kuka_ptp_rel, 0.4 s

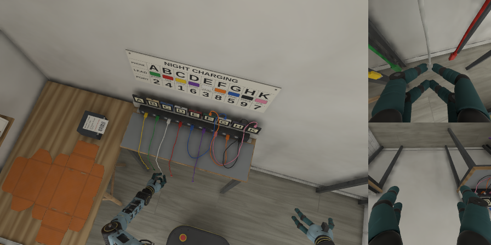R joints 27 76 22 132 -92 109 128, 391 -349 1056, 57 0 -82, 0 100 0, 112, tips 19 -66 131, 19 66 131, -19 66 131, -19 -66 131. L joints 1 51 -47 73 71 3 70, 447 351 489, 71 -20 -68, -28 -96 -1, 5, tips 19 11 130, 19 -10 130, -19 -5 130, -19 5 130. Torso joints 568. Base. Camera 249 139 2227, 32 10 -94, 28 -96 0

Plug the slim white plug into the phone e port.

R: PTP_REL {A1 0.03, A2 0.05, A3 -0.20, A4 -0.03, A5 -0.06, A6 -0.13, A7 0.00}
L: PTP_REL {A1 -21.97, A2 -24.30, A3 43.07, A4 15.41, A5 -34.02, A6 -28.69, A7 3.43}
L: GRIP(0.0)
